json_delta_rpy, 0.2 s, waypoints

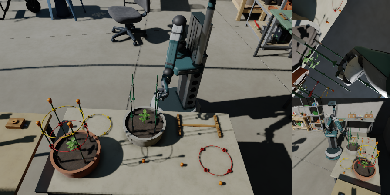R 396 549 921, 90 40 -18, -40 92 3, 0, tips 18 37 106, 19 52 108, 6 45 63. Base. Camera 664 1487 1911, -15 -69 -71, -98 20 2

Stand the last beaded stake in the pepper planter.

{"arm": {"position": {"x": 0.0, "y": 0.2, "z": -0.2}, "thumb": {"thumb_x": 0.0, "thumb_y": -3.0, "thumb_z": 0.0}, "index": {"index_x": 0.0, "index_y": 3.0, "index_z": 0.0}, "middle": {"middle_x": 0.0, "middle_y": 0.0, "middle_z": -0.1}}}
